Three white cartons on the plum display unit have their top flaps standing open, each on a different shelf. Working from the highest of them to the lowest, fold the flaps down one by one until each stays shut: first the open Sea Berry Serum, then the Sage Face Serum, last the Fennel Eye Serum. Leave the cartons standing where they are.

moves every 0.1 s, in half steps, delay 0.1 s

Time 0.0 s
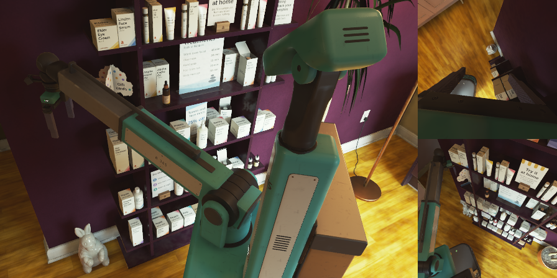C538 R371711529500600500514500599128e391646515

hold
R508498491
R518496477502502502500
R537492457503504507500
R554488442503504509500
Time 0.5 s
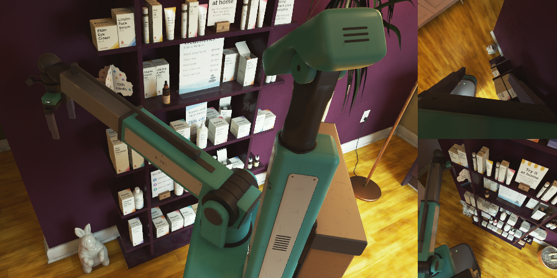C538 R375711525498600501515499599128e397646510

R571484437500504510500
R581484438498504512500
R588482445498504512500
R593480450496506513500
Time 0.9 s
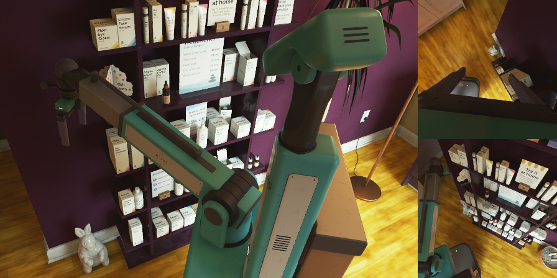C538 R389708513490600501518500598128e413644500

R599480463494506513500
R607480479494504511500
R608482497494504509500
R607484513495506507500
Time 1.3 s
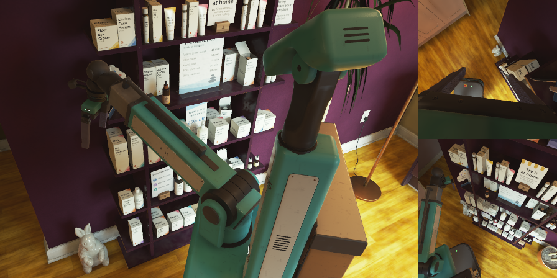C538 R414703507480598498521506598128e446642492

R605486529497506504500
R603486541498508502500
R599484551500508502500
R596482558502508502500
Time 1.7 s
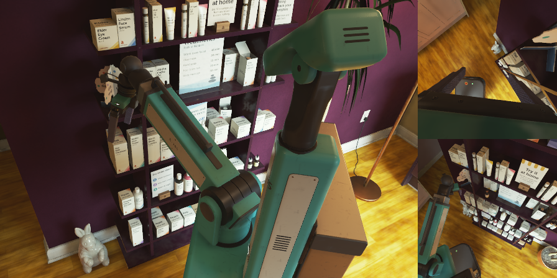C538 R436700515476597498526509596128e467641498

R593478562506510501487
R593474564508512501500
R591470565512512502475
R588468569514514502500
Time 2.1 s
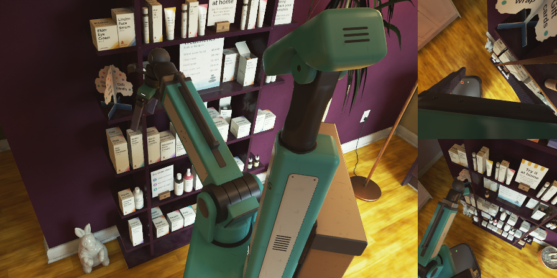C538 R456694528474596505534504594113e485637505

R586468571514514500478
R586468571516516501500
R587468573518518501487
R590468571518518499500
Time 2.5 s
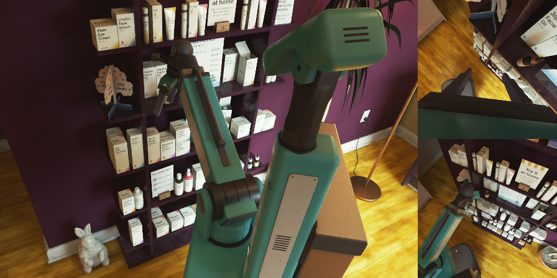C538 R474687543473595519544495590078e500632509

R589470573518518499488
R589472573520520499500
R589472575522520500489
R589470575524522502500
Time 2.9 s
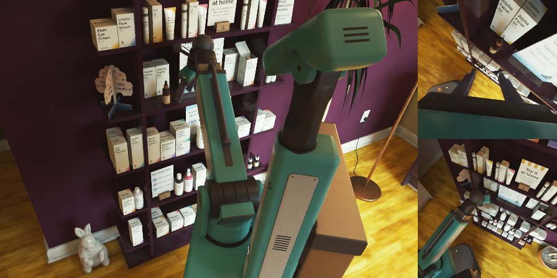C538 R493681559477591535556483581055e513629513

R589470577526522502500
R588472579528522503500
R586472579530522503500
R586474579530522503500
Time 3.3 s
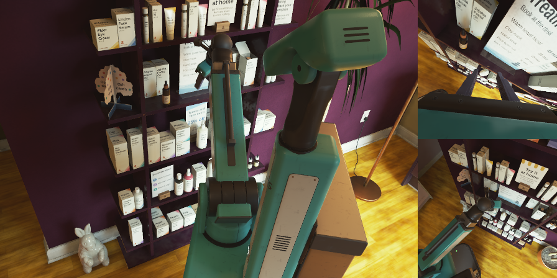C538 R512675576481581555568470567055e526630515

R588476579532522503500
R588476579534522503500
R586476579534522505500
R583476578534522505500
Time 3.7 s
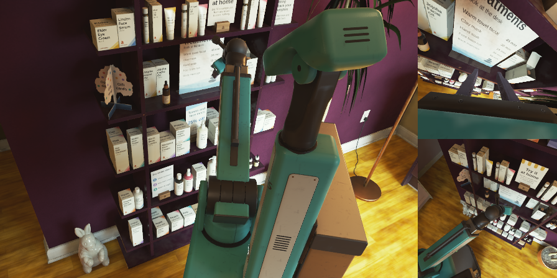C538 R529670590488568572577461550055e534633517

R576478581534520505500
R569478584535520508500
R557478586533518509500
R545480586531516509500
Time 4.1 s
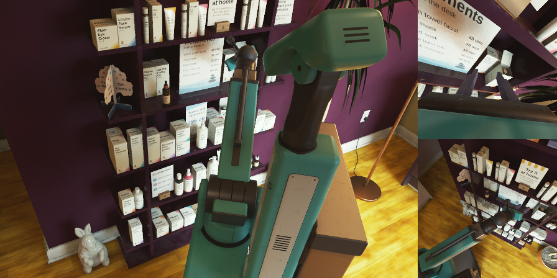C538 R546665610497546589586456525055e545641525

R530484576525512508500
R516490553517508505500
R507494532512504504500
R501496518
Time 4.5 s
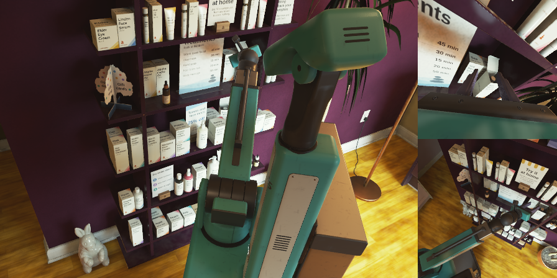C538 R551662622501534594589457514055e546645532

R500500510
hold
hold
hold
hold
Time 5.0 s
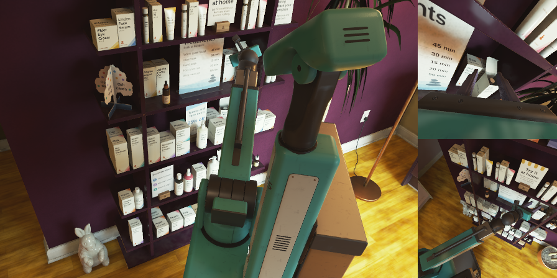C538 R551662623501532595590457513055e547646534

hold
R499500516504500501500
R500498535508500501500
R501498559510500504500
R500498573512500504500
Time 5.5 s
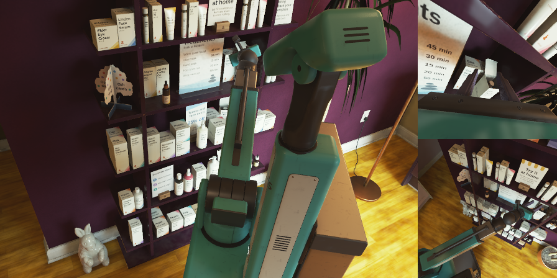C538 R551662628501529596590458512055e547648536

R500502575514502502500
R501504569512502502500
R502506565508500501500
R503508559
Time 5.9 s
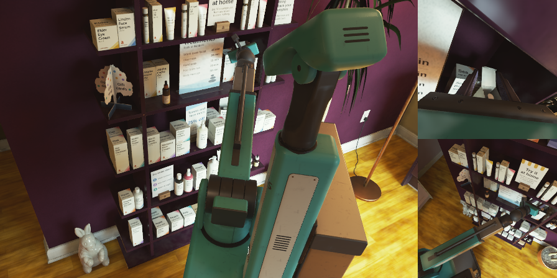C538 R552663646501521598591459508055e547653553

R500510549502500500500
R500506536
R506494515
R511480496502500500500
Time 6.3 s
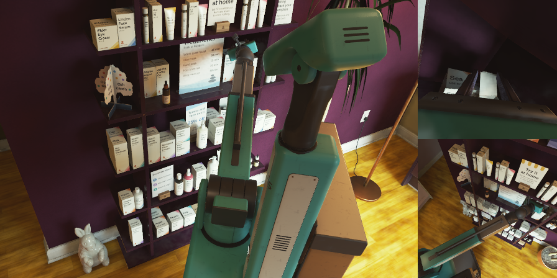C538 R552664654501520598591459507055e548655560

R516472478504502499500
R515470468
R517474460502502498500
R518480452502502500500
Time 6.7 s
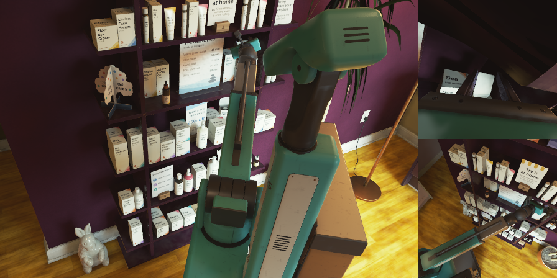C538 R555658647502518598591458505055e550651554

R521490449502502500500
R522500449500502500500
R528512454498502500500
R529518458496502499500
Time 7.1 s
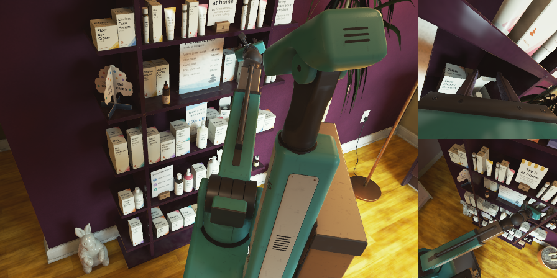C538 R560657638504517598591458504055e552651546

R530524464496502501500
R531526471496502501500
R523526485496502501500
R513524496
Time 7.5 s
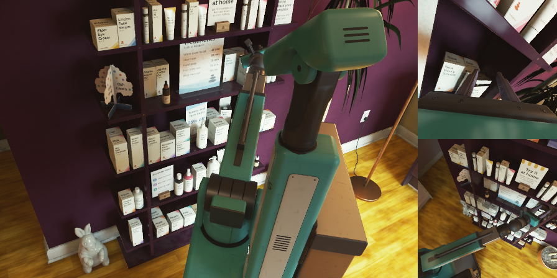C538 R567663631505520598591459504055e558654538

R504514501
hold
hold
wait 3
R498500502
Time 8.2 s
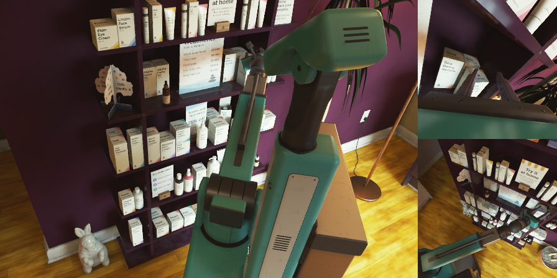C538 R567665631505521598591459504055e558655539

hold
hold
hold
R498488488500498500500
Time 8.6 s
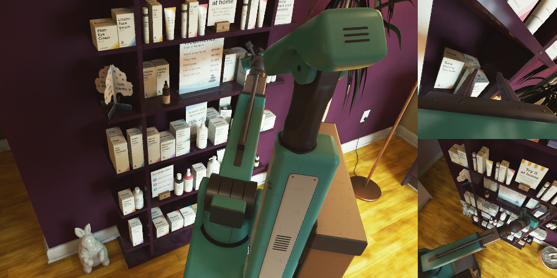C538 R567665631505521598591459504055e558655539

R496484473502496502500
R495504455501494506500
R493536446498492510500
R494568448494492509500
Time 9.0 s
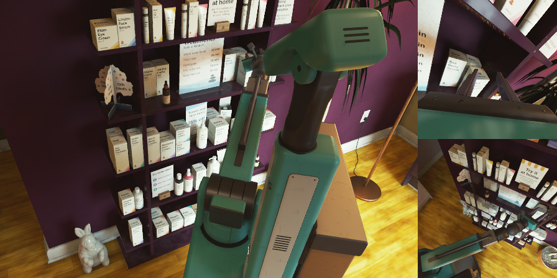C538 R566666623500521598593463508055e559657531

R499588453493492507504
R501600456491490507500
R503602458489490506519
R502602462489492504500
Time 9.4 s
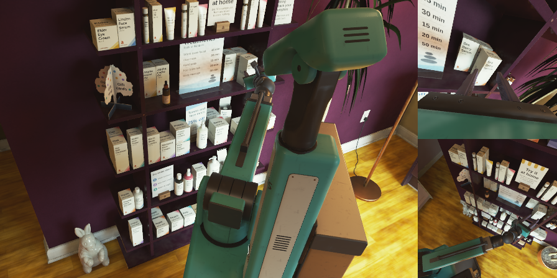C538 R566684614494526596594468515055e562667524

R502604466489490504535
R499606471489488506500
R495606483489488508515
R485602508492490511500
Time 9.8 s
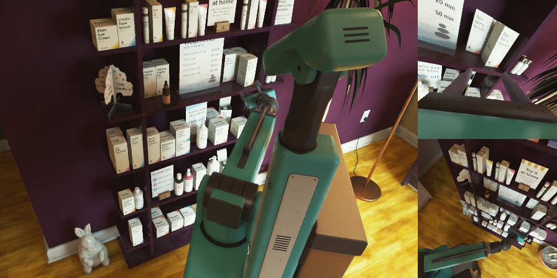C538 R566706607485532594593473524101e567681519

R474594534494490513500
R464582557497490516500
R459568568500490514500
R459556568498492512500
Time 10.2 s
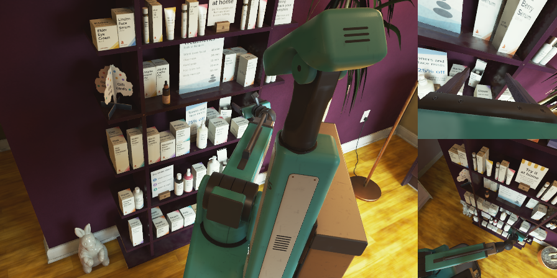C538 R559726618474532591593484532105e569700530

R463546563498494512500
R472532546499496508500
R483520528499496504500
R490510515500498502500
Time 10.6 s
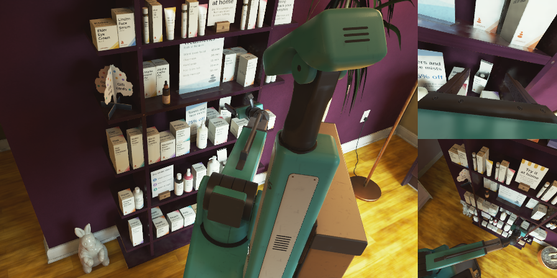C538 R553734627469531590593490535105e568706540

R494504509500498502500
hold
hold
hold
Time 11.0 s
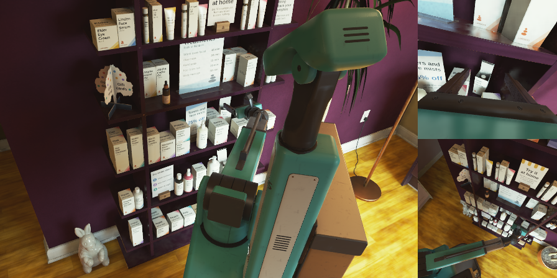C538 R552734629467531589593491537105e568708543

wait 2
R492506515500498502500
R483514532500496502500
R471522552500492502500
R463528567499488504500
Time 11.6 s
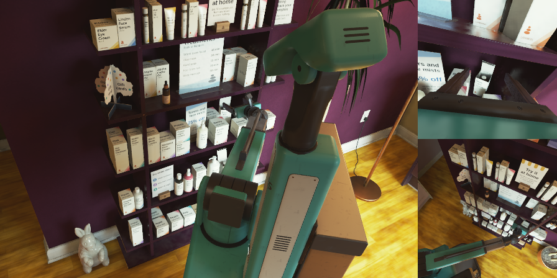C538 R550736633465531589592492539105e567710550

R457530576499486506500
R457530576499488506500
R461526567499492504500
R468522558500496502500
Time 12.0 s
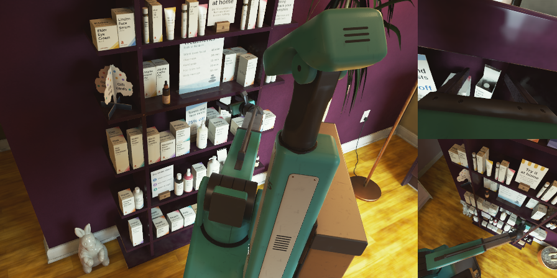C538 R541743649456530585588496547105e566717568

R475516544500498500500
R481510531
R491504507498498502500
R499498482495498505500
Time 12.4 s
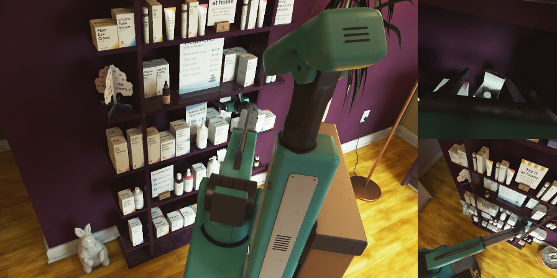C538 R537746657455530584588496548105e563719574

R506496464494496509500
R507498455494494513500
R506500452492494515500
R502502452490494513500
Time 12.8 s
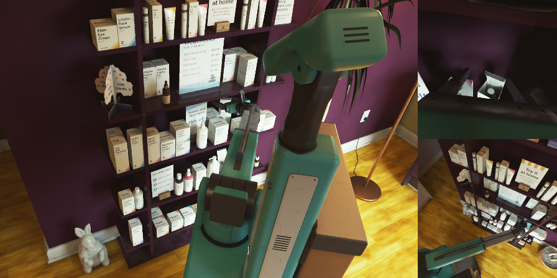C538 R537746651451530582586504551105e566719570

R497508457490494513500
R494514465492494511500
R493520479495496507500
R493520491
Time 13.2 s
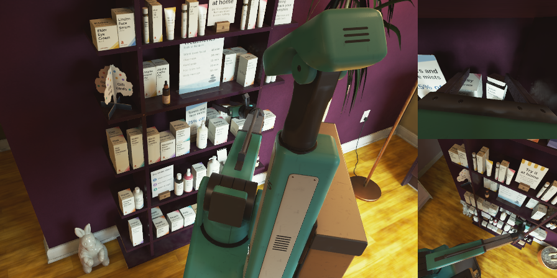C538 R537748641444530577583516554105e570720564

R494512499
hold
hold
hold
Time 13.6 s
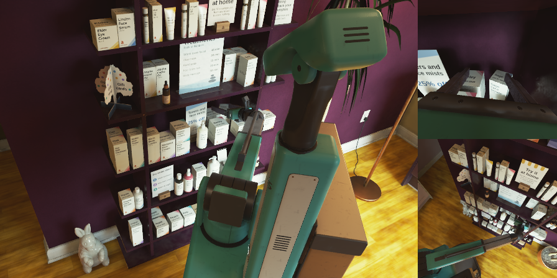C538 R536750641444530577583517554105e569722564

R508488491498500500500
R514478476496500499500
R521478449492498497500
R522488425489498494500
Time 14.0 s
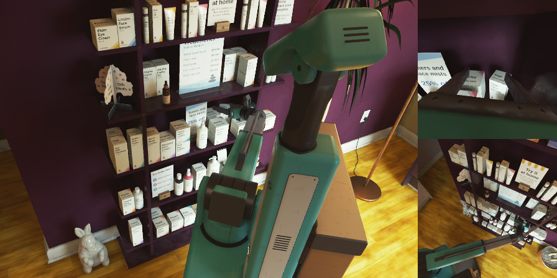C538 R539746635444533576582517554105e571717559

R525496407487498492500
R521504398485498492500
R521520396483498493500
R518536400483498493500
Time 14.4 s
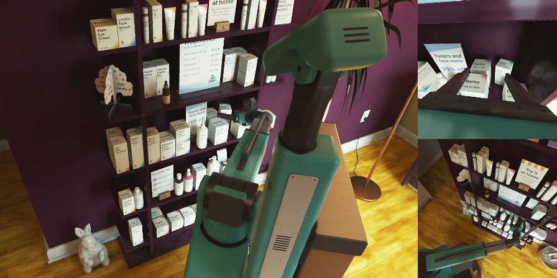C538 R544748615445544571583518553105e574711542

R517562420485498492500
R516586440485498492500
R516602462487496494500
R518606477490496496500
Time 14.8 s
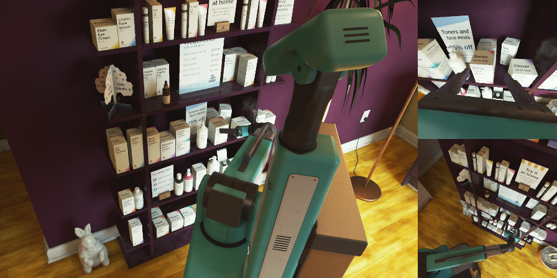C538 R547764601447554565583519552105e576719533

R518606489492498499500
R515606496494498501500
R513604508497494504500
R511600520499492506500
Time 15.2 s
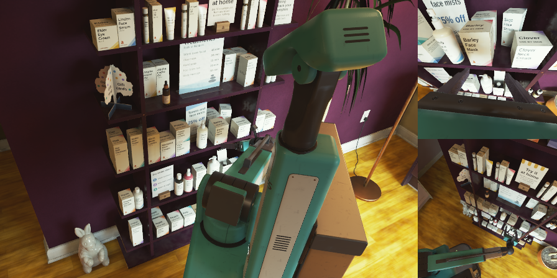C538 R551787600444555562581522554105e581738536

R505588533501490508500
R499572542504490511500
R498546538504492511500
R498526526503494507500
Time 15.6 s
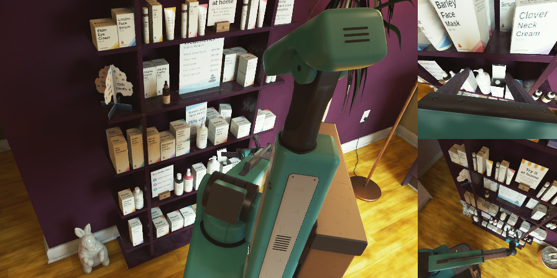C538 R551801607437550559576526559105e586753544

R498512514
R497506508500500502500
R499502504500500502500
hold
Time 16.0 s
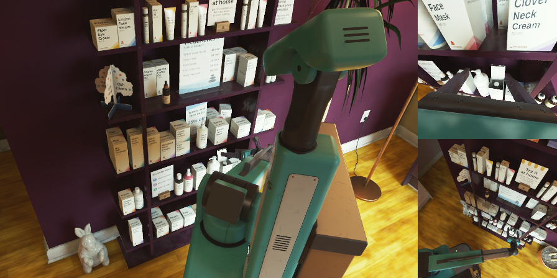C538 R551804610434548558574528561105e588758549

R500500500
hold
hold
R498508512502498502500
R496516526503496507500
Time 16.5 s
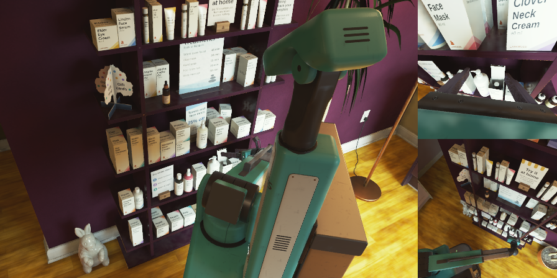C538 R551804610434547558574528561105e588759549

R491526543504494511500
R487532555506492515500
R478534559507490519500
R471532556507490521500
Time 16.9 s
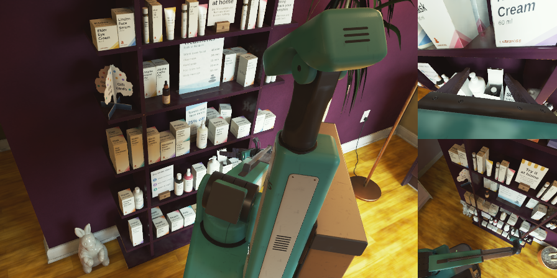C538 R549810620427539556568532566105e591768559

R462526547506494515500
R458520536
R464512524
R473508516500500500500
